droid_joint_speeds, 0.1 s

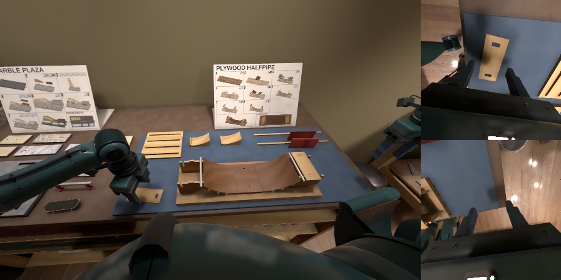R joints 116 109 -107 93 -99 99 -4, 258 -629 1013, -2 -1 -100, -20 -98 1, 60. L joints 63 38 -77 112 69 -94 -40, 395 128 916, 0 -1 -100, 94 -35 0, 66. Torso joints 448. Base. Head -15 45. Camera 108 -21 1379, 68 -19 -71, -26 -96 0

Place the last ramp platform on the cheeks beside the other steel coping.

[0.00, 0.00, 0.00, 0.00, 0.00, 0.00, 0.00, 0.46, -0.08, -0.03, -0.06, -0.10, -0.11, 0.10, -0.05, 0.40, 0.000, 0.000, 0.000, 0.00, 0.00, 0.00]
